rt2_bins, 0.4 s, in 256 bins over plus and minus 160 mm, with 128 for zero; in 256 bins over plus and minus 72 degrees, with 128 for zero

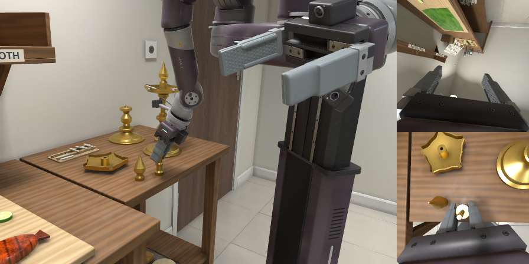R 272 -181 61, 34 -29 -89, -67 -74 -1, 27. L 293 430 376, 94 13 -31, -18 98 -13, 94. Base. Camera 447 713 403, -31 -91 -28, -95 30 5

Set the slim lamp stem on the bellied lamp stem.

0 129 127 147 128 128 127 208 128 128 128 128 128 128 0 128 128 128
